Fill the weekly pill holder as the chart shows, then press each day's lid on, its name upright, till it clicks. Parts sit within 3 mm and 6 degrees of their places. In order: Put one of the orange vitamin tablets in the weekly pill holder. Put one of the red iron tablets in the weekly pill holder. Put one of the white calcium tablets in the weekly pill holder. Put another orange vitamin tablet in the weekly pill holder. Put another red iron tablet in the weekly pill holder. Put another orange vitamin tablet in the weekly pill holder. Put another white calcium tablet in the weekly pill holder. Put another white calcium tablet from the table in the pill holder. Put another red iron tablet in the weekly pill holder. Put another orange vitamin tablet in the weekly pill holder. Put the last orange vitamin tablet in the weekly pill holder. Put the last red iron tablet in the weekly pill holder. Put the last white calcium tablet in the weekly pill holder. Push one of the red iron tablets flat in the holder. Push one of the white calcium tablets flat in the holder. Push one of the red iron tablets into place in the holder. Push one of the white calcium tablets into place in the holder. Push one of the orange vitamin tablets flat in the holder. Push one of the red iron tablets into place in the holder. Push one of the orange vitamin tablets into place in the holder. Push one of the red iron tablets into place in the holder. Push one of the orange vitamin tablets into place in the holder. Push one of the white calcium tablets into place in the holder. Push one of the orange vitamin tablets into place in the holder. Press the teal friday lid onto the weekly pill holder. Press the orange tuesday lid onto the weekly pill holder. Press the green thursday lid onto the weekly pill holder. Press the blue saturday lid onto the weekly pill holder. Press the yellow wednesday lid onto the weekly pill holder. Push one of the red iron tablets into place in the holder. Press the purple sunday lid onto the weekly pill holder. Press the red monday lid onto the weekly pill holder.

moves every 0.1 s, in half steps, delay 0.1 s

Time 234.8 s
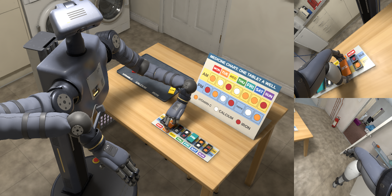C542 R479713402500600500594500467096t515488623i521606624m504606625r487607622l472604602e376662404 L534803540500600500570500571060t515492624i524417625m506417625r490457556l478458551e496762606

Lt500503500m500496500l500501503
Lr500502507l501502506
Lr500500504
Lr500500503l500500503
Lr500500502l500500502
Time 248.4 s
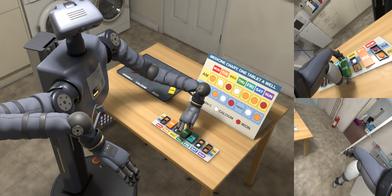C542 R479713402500600500594500467096t515488623i521606624m504606625r487607622l472604602e376662404 L549797528500600500562500579069t515495624i524411625m507412625r490460566l479461560e508759591

L478486584500440500500
L477496591500434500500
L477500593500432500500e400500589
L477502593500434500500e396496578
L475502593500434500500e394490568
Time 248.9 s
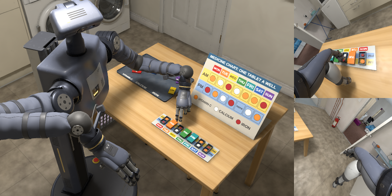C542 R479713402500600500594500467096t515488623i521606624m504606625r487607622l472604602e376662404 L544795549500600500514500599069t515495624i524411625m507412625r490460566l479461560e488761616

L475502593500432500500e392488555
L477500591500432500500e390490539
L477502591500434502500e391494521
L475502591500434502500e394500503
L475502593502432500500e396504489
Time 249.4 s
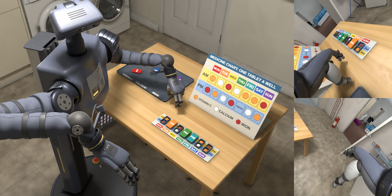C542 R479713402500600500594500467096t515488623i521606624m504606625r487607622l472604602e376662404 L537795576500600499448501585069t515495624i524411625m507412625r490460566l479461560e458758628

L477502593502432500500e404506478
L477502593502434500500e416508470
L477502593502434500500e425512461
L475502593500432502500
L477504591500432502500
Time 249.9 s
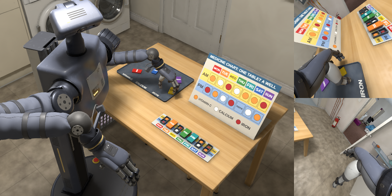C542 R479713402500600500594500467096t515488623i521606624m504606625r487607622l472604602e376662404 L531794602501600500407501538069t515495624i524411625m507412625r490460566l479461560e433760622

L477504591502432500500
L477502591502432500500
L475504591500432502500
L477504591500434502500
L479504592500434502500
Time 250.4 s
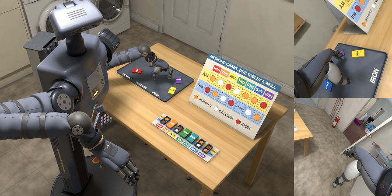C542 R479713402500600500594500467096t515488623i521606624m504606625r487607622l472604602e376662404 L524795627501600500403500475069t515495624i524411625m507412625r490460566l479461560e424764611

L479508590500432502500
L477510589500432502500
L478512588500434500500
L480512582502438500500
L486512563500452502500
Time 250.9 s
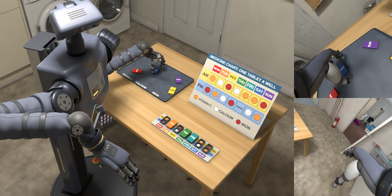C542 R479713402500600500594500467096t515488623i521606624m504606625r487607622l472604602e376662404 L518795650501600500432500427069t515495624i524411625m507412625r490460566l479461560e429770604

L492510539500470502500
L497508518500486502500
hold
hold
hold
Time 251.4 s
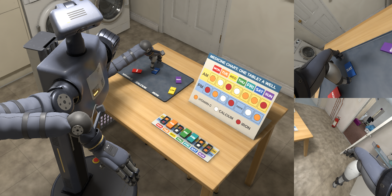C542 R479713402500600500594500467096t515488623i521606624m504606625r487607622l472604602e376662404 L516797660500600500452500412069t515495624i524411625m507412625r490460566l479461560e435773603

L502500498500500500500
hold
hold
hold
L500520498
L502536498
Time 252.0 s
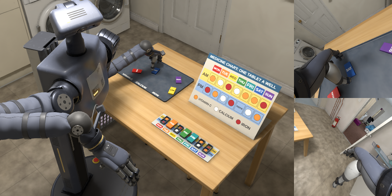C542 R479713402500600500594500467096t515488623i521606624m504606625r487607622l472604602e376662404 L516797660500600500452500412069t515495624i524411625m507412625r490460566l479461560e436773603

L502538500
L500530500
L500520498
L500512500
hold
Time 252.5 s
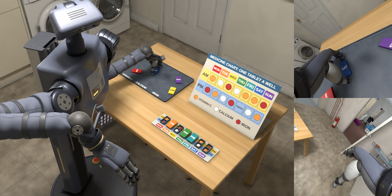C542 R479713402500600500594500467096t515488623i521606624m504606625r487607622l472604602e376662404 L516805659500600500452500412069t515495624i524411625m507412625r490460566l479461560e435774600

hold
Lt500495500i500504500m500504500
Li500505500m500505500
Lt500495500i500505500
Lt500495500i500505500m500505500
Lt500495500i500505500m500505500
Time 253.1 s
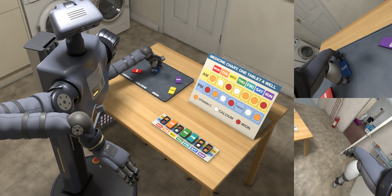C542 R479713402500600500594500467096t515488623i521606624m504606625r487607622l472604602e376662404 L516806659500600500452500412061t515492624i524416625m507416625r490460566l479461560e435774599

Li500505500
Lt500499500i500501500m500500501
Lt500489500i499504500m500504500r500500499l500499499
Lt501478497i499509499m499508498r500500497l501500497
Lt501472495i499512498m499512497
Li499513498r500500497l501500497
Lt502473495i499515498m500514497r500500497l501500497
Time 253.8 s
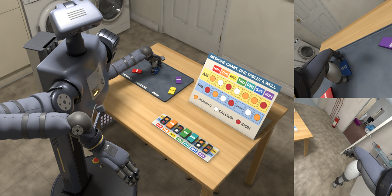C542 R479713402500600500594500467096t515488623i521606624m504606625r487607622l472604602e376662404 L516806659500600500452500412054t515488624i523419625m506419625r490460564l479461558e435774600

hold
Lr500500497l500500498
Lr500499497l500500498
hold
L500494500t501473495r500499498l500499498
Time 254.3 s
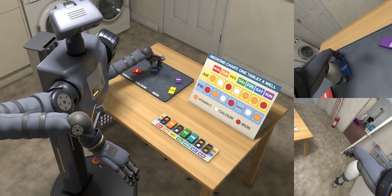C542 R479713402500600500594500467096t515488623i521606624m504606625r487607622l472604602e376662404 L516806659500600500452500412054t515488624i523419625m506419625r490460560l479461554e435774600

L500486498
L504474487
L511468471r500499499l500499499
L520464442500502500500e501498504
L528466417500504500500e496496510
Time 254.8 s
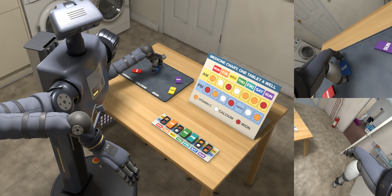C542 R479713402500600500594500467096t515488623i521606624m504606625r487607622l472604602e376662404 L517801656500600500452500412054t515488624i524420625m506419625r490459557l478460552e436774599

L533474400500506500500r500499499l500499499e507504493
L536482390500506500500e515506492
L539492387500506502500e519506497
L539498389498508502500e528510488
L539500389498508500500e535516473
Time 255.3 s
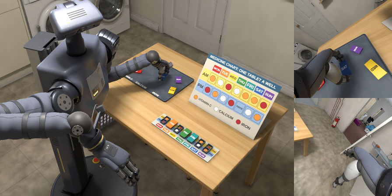C542 R479713402500600500594500467096t515488623i521606624m504606625r487607622l472604602e376662404 L527795627500600501447501415054t515488624i524420625m506419625r490458556l478458551e438775599

L539500387498506500500e539512482
L537500386500506500500e546510489
L537500388500506500500e551514476
L539502389498506500500e553516458
L539500389498506500500
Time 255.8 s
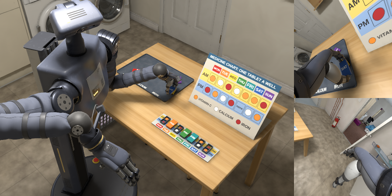C542 R479713402500600500594500467096t515488623i521606624m504606625r487607622l472604602e376662404 L536795599500600501443501418054t515488624i524420625m506419625r490458556l478458551e449779593

L539500389498506500500
L537500386498506500500
L537500386500506502500
L539500389500508500500e555498438
L539500389498508500500e550494439
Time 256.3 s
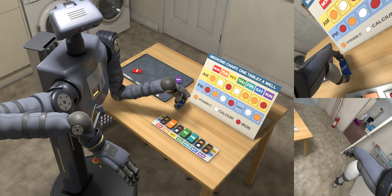C542 R479713402500600500594500467096t515488623i521606624m504606625r487607622l472604602e376662404 L548795565500600501438500421054t515488624i524420625m506419625r490458556l478458551e464781577

L537500388498506500500e548490433
L537500388500506500500e546486429
L537500386500506500500e554482442
L539504387498506500500e565476460
L538510391498506500500e568470469
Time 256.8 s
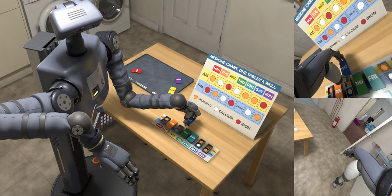C542 R479713402500600500594500467096t515488623i521606624m504606625r487607622l472604602e376662404 L557795538500600501434500425054t515488624i524420625m506419625r490458556l478458551e478778560

L536512392498506500500e570464469
L533510398498506500500e568460469
L527510423e555466477
L516512450498504500500e537476486
L508508477e517488495
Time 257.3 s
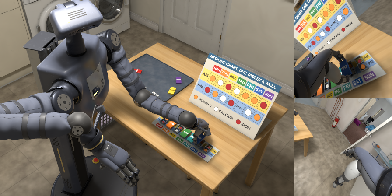C542 R479713402500600500594500467096t515488623i521606624m504606625r487607622l472604602e376662404 L567798510500600501431501428054t515488624i524420625m506419625r490458556l478458551e496769551

Lt503473495r499499499
hold
hold
hold
L502510500
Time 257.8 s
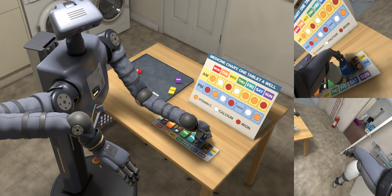C542 R479713402500600500594500467096t515488623i521606624m504606625r487607622l472604602e376662404 L567799508500600500430500429054t516488624i524420625m506420625r490457555l478458551e498767550

L502518500500498500500
L500518500
L500514500
L500514500
L500514500
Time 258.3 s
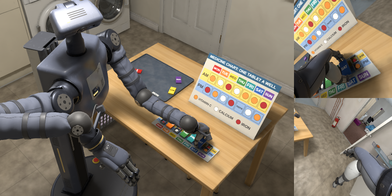C542 R479713402500600500594500467096t515488623i521606624m504606625r487607622l472604602e376662404 L568802508500600500430500428054t516488624i524420625m506420625r489457555l478458551e497767550

L500516500
L500522500
hold
L500518500
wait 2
L500508500
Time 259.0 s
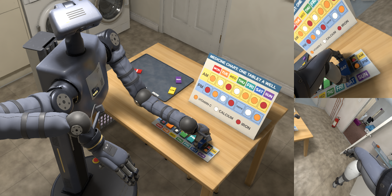C542 R479713402500600500594500467096t515488623i521606624m504606625r487607622l472604602e376662404 L568804508501600500430501428054t515489624i523420625m506420625r489457555l478458551e497768550

L500500500t502479497i500510499m500510498
L500500500t500493500i500503500m500504500
Lt500501500i500499500m500499500
Lt500502500i500498500m500498500
Lt500503500i500497500m500497500
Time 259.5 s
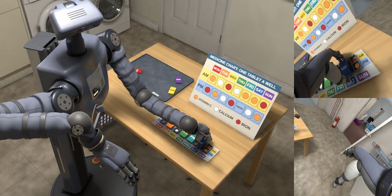C542 R479713402500600500594500467096t515488623i521606624m504606625r487607622l472604602e376662404 L568803508500600500430500428056t515490624i524419625m506419625r489457555l478458551e497768550

Lt500504500i500496500m500496500
Lt500505500i500494500m500494500r500502504l501502504
Lt500503500r500501503l500501503
Lr500502507l501502506
Lr500501504
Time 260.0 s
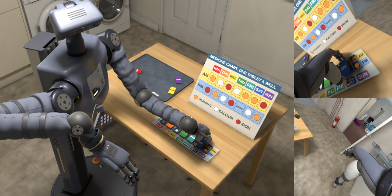C542 R479713402500600500594500467096t515488623i521606624m504606625r487607622l472604602e376662404 L568804508500600500430500428068t515495624i524412625m506412625r490459558l478460553e497768550

Lt501499500l500500503
Lr500500502l500500502
Lr500500502
hold
Lr500500502l501500501
L500498502l501500501
L500492502r500500502
